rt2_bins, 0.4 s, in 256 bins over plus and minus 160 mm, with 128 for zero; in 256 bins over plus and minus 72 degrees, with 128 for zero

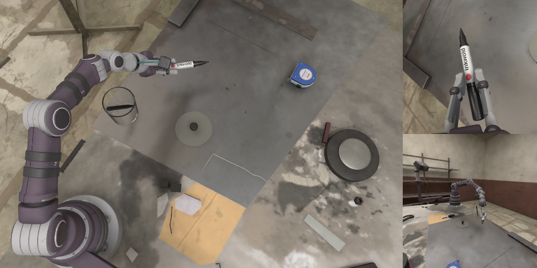R 447 32 93, 60 -34 -73, -71 -64 -29, 14. Camera 127 -210 801, 28 11 -95, 50 -87 4

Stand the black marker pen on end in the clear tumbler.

0 105 135 160 178 116 72 255
